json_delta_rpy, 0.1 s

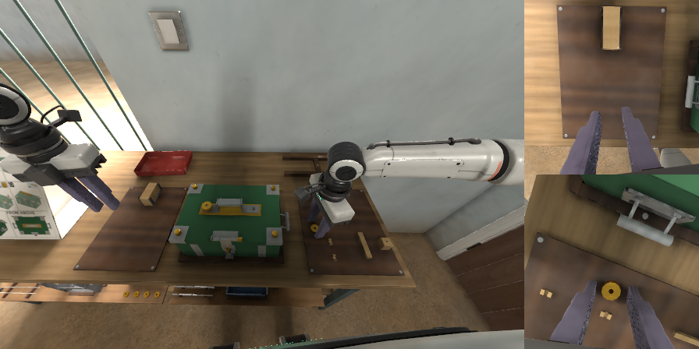R 388 -194 832, 0 -1 -100, 99 12 0, 42. L 439 356 952, -1 0 -100, 5 -100 0, 28. Base. Head -6 46. Camera 150 -8 1317, 69 -7 -72, -10 -99 0

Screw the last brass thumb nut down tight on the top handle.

{"right": {"position": {"x": 0.1, "y": 0.1, "z": -2.3}, "grip": 0.02}}
